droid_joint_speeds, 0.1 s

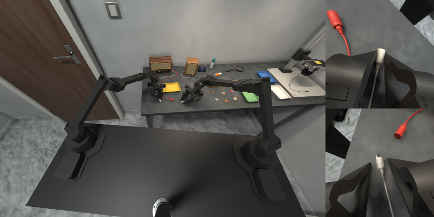R joints 30 44 81 49 64 64, 424 -102 13, -32 59 -74, 87 49 1, 32. L joints 36 57 51 31 86 68, 426 75 12, -46 -30 -84, -60 80 5, 14. Camera -135 6 696, 58 5 -82, 8 -100 0

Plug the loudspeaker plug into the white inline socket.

[0.00, 0.00, 0.00, 0.01, 0.00, -0.01, 0.61, 0.00, 0.00, 0.00, 0.00, 0.00, 0.00, 0.94]
